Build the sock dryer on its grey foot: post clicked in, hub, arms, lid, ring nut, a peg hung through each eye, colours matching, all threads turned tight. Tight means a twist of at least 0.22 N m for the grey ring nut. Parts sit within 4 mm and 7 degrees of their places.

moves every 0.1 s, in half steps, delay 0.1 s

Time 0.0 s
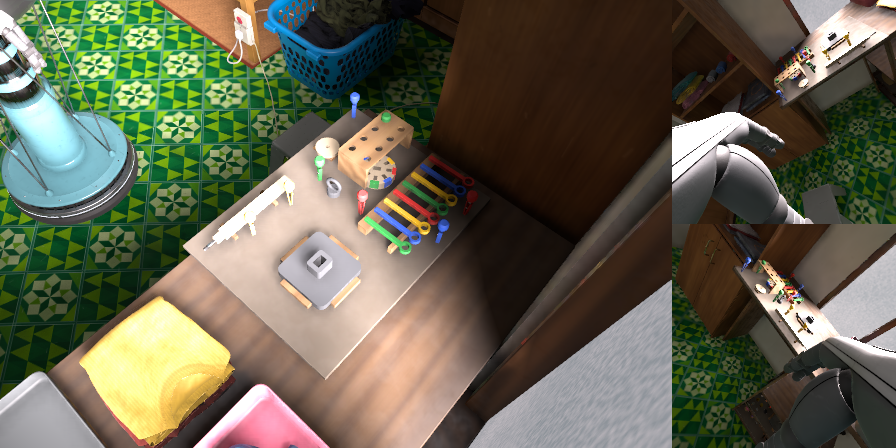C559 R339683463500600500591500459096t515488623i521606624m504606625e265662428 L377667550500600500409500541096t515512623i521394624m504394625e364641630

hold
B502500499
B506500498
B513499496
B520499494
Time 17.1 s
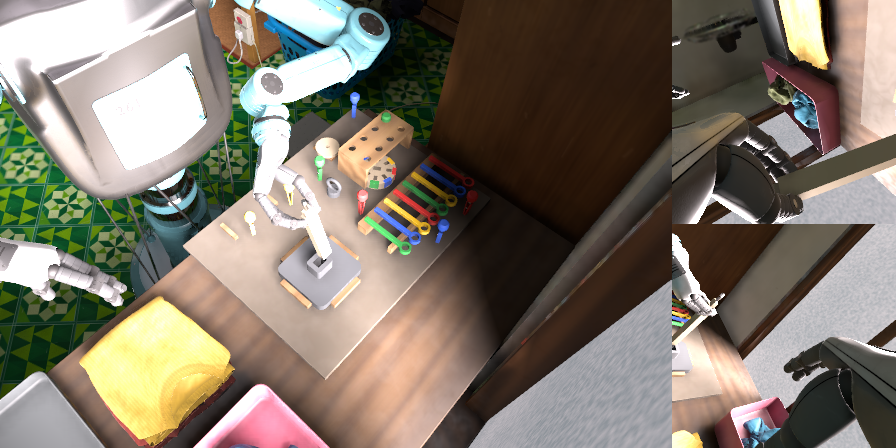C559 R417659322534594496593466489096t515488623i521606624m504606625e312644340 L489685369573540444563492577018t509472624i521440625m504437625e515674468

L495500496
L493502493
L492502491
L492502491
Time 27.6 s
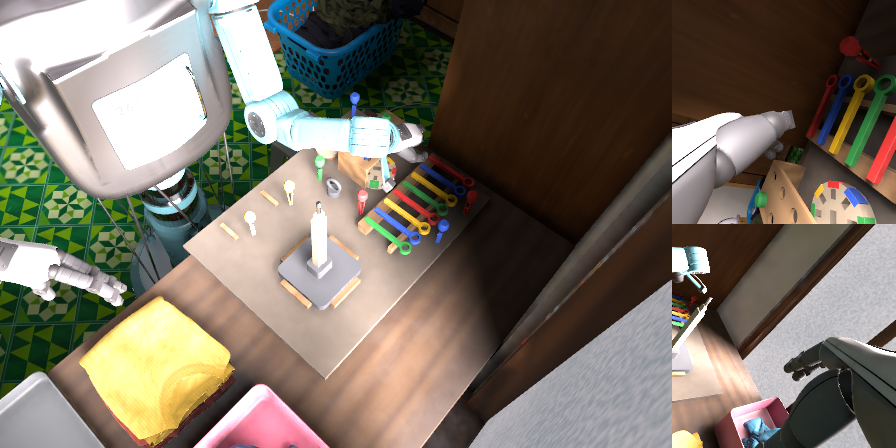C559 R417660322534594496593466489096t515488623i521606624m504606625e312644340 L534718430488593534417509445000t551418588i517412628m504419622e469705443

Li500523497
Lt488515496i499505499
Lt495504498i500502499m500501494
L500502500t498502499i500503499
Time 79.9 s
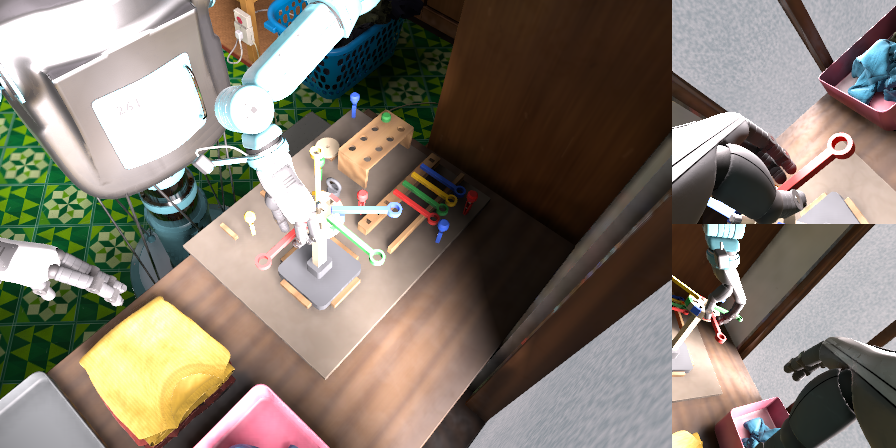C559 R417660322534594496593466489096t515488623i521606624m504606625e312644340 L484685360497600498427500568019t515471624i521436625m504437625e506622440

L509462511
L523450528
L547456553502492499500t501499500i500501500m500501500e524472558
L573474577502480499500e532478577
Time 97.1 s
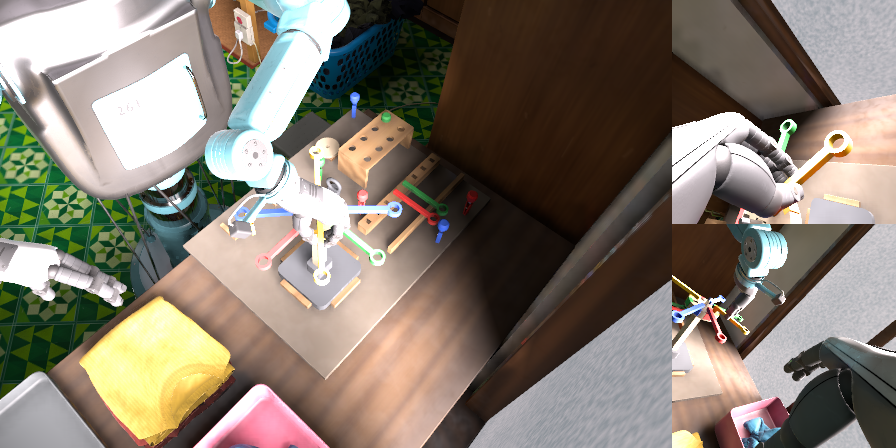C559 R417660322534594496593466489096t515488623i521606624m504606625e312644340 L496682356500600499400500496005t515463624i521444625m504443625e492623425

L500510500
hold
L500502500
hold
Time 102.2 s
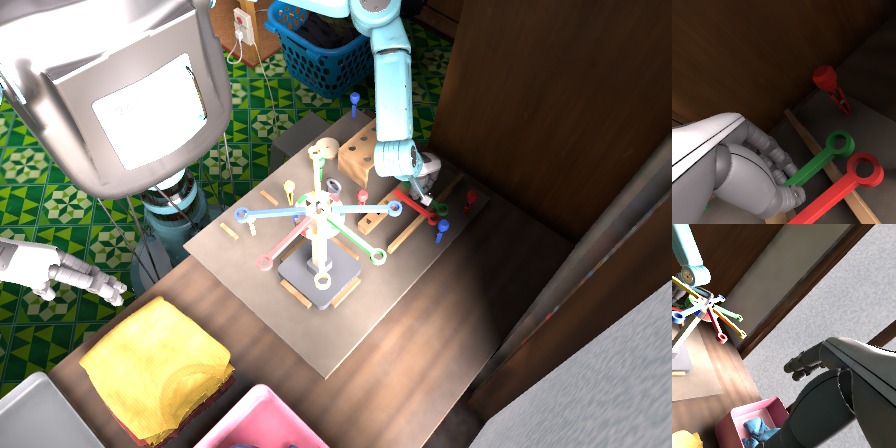C559 R417660322534594496593466489096t515488623i521606624m504606625e312644340 L550736419499600499433499426009t516466624i521442626m504441626e519649461

Lt500497499i500503499m500501499
Lt501490497i500506497m500502498
Lt502484494i499509496m500503497
Lt502483494i499510496m500505498
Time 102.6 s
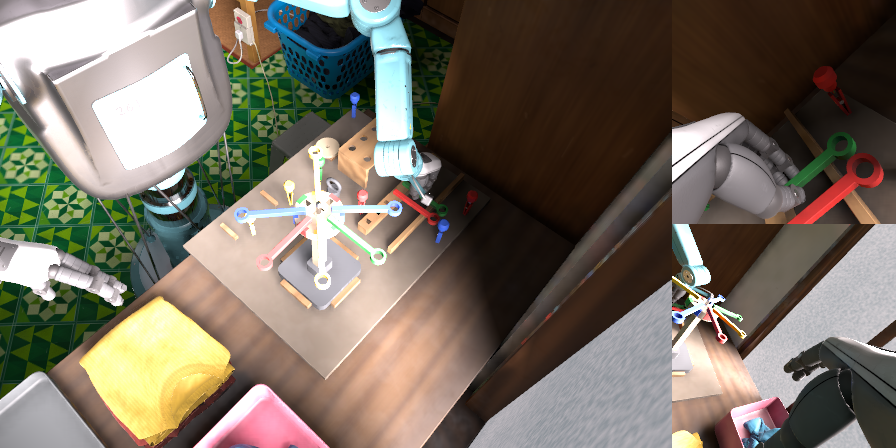C559 R417660322534594496593466489096t515488623i521606624m504606625e312644340 L550736419499600499433499426007t515465625i521444626m504443625e519649461

hold
L500498500i499511496
L500486500
L500470500500502500500
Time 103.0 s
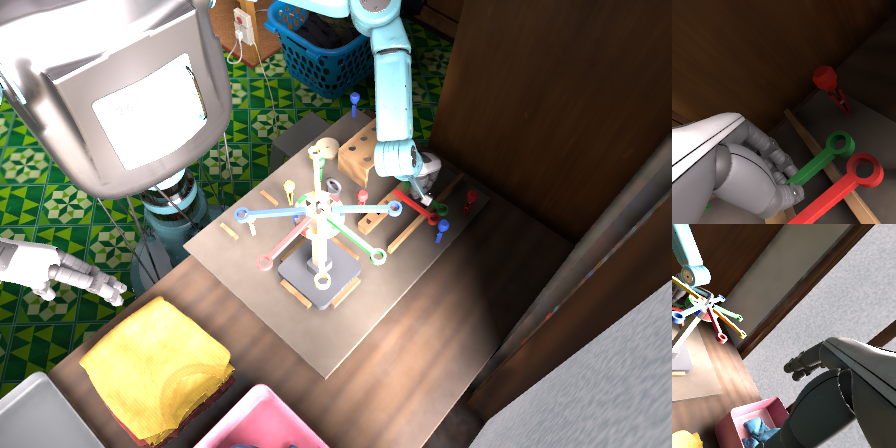C559 R417660322534594496593466489096t515488623i521606624m504606625e312644340 L550736419499600499433499426005t515464624i521444625m504443625e519649461

L496450498500510500500
L489434495500520500500
L477416487500542500500
L462404479500564500500
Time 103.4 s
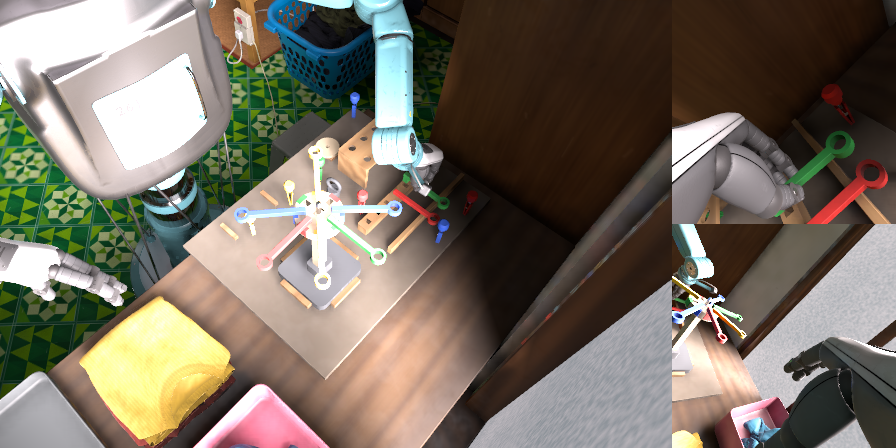C559 R417660322534594496593466489096t515488623i521606624m504606625e312644340 L549726419499600499428499431005t515464624i521444626m504444625e521644465

L453404476500580500500e502432554
L447410475500588500500
L446420476500590500500
L446426476500592500500
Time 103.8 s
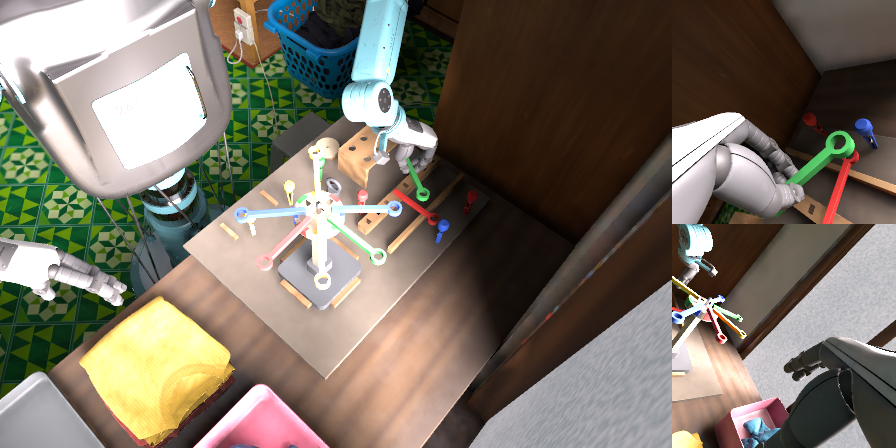C559 R417659322534594496593466489096t515488623i521606624m504606625e312644340 L539706414499600499402499479005t515464624i521444626m504444625e521630476

L446432476500592500500e493474565
L446436476500592500500e491478562
L446440476501592502500e491488554
L443442476501592502500e492492549
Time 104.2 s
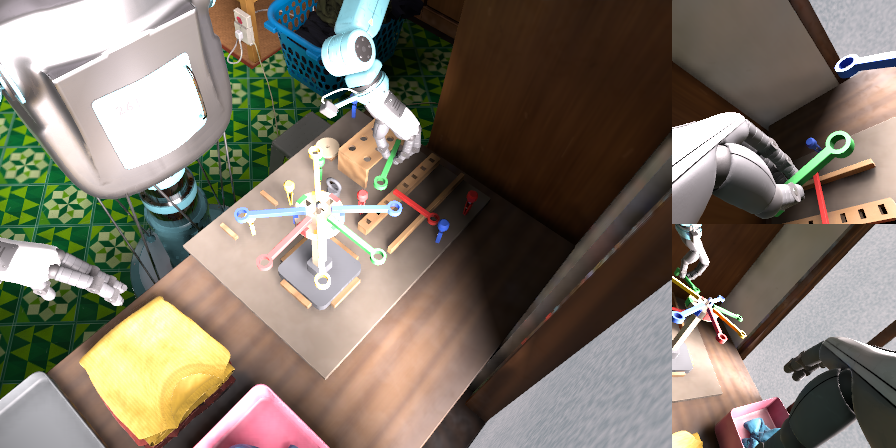C559 R417660322534594496593466489096t515488623i521606624m504606625e312644340 L528692408500600500411500545005t515464624i521444626m504444625e520625490

L439446473500592500500e492492532
L436450473498592501500e493488514
L431458469499592503500
L428462464499592503500
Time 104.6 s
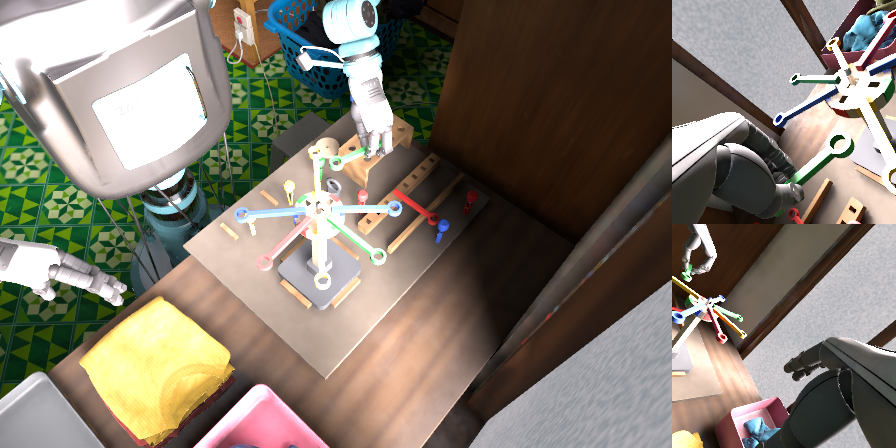C559 R417660322534594496593466489096t515488623i521606624m504606625e312644340 L515680403500600500459500591005t515464624i521444626m504444625e518623497

L421472457499592503500
L413478450499592503500
L409488443501586502500
L412498441501576502500e501506396
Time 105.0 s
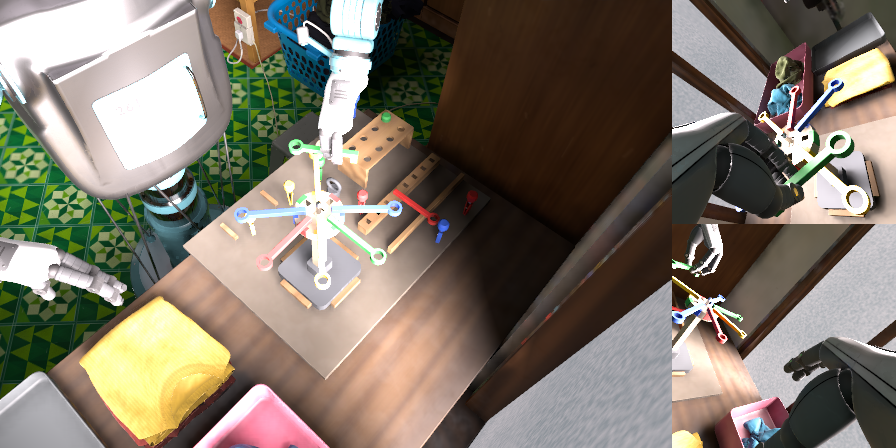C559 R417660322534594496593466489096t515488623i521606624m504606625e312644340 L498673394500600500524500597005t515464624i521444626m504444625e519622488

L428510450499558503500e497512413
L450518464498540501500t501485495e494512434
L473524482500520500500
L491526494500508500500
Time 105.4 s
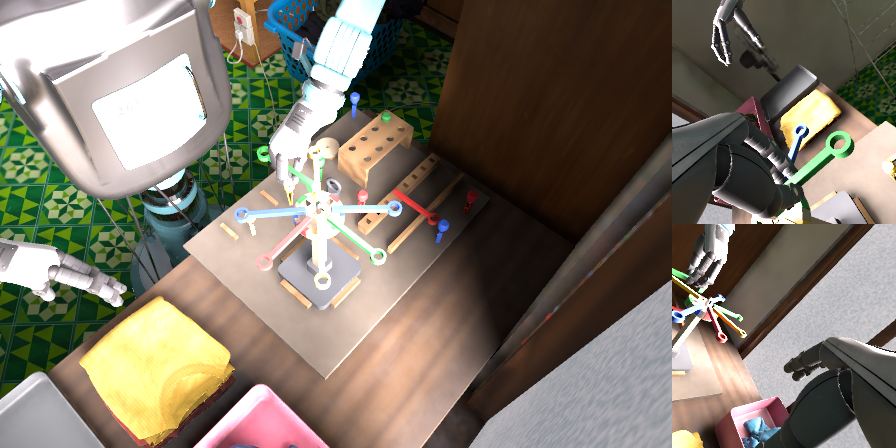C559 R417660322534594496593466489096t515488623i521606624m504606625e312644340 L483675384499600501564500577005t515464624i521444626m504444625e519624469

L500518500
hold
L500500500
hold
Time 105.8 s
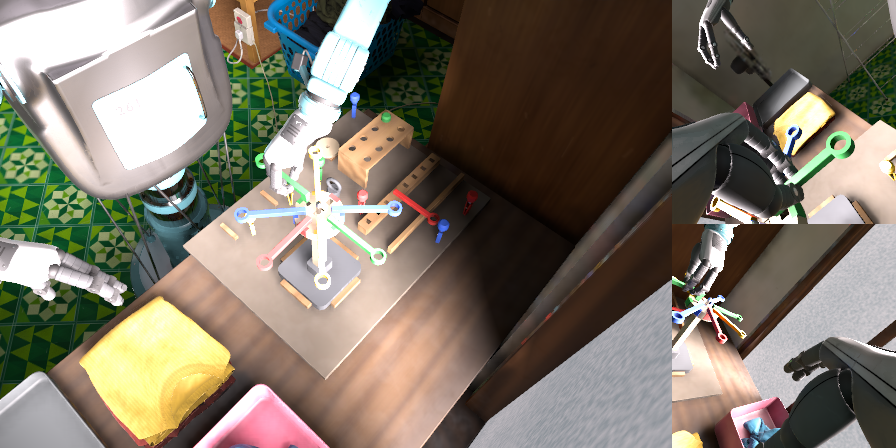C559 R417660322534594496593466489096t515488623i521606624m504606625e312644340 L482678383499600501566500575005t515464624i521444626m504444625e519625467

hold
L502504499500498500500
L503506501
L501510502
L500512500
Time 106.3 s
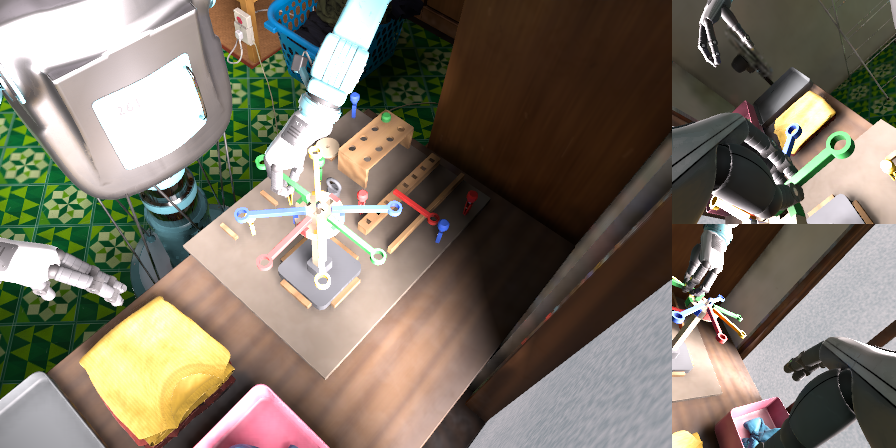C559 R417660322534594496593466489096t515488623i521606624m504606625e312644340 L482679383499600501566500575005t515464624i521444626m504444625e519626468

L500516500
L502518499
L502520499
L500518500
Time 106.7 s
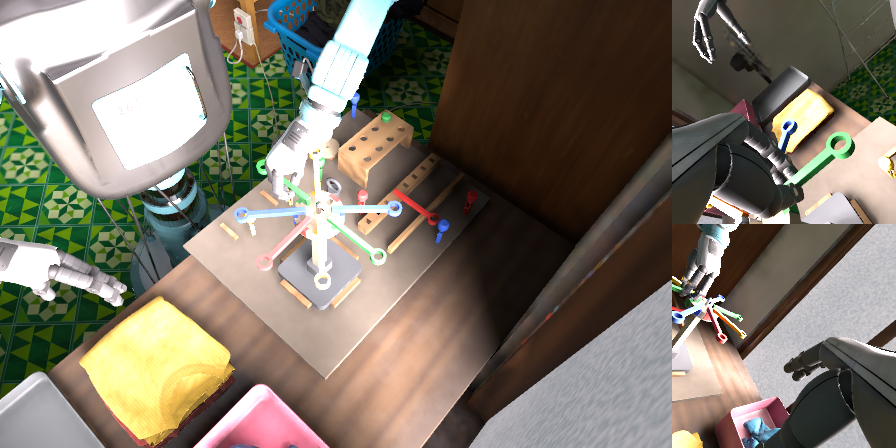C559 R417660322534594496593466489096t515488623i521606624m504606625e312644340 L482683383499600501566500575005t515464624i521444626m504444625e520627467

L500510500
L500504500
hold
hold
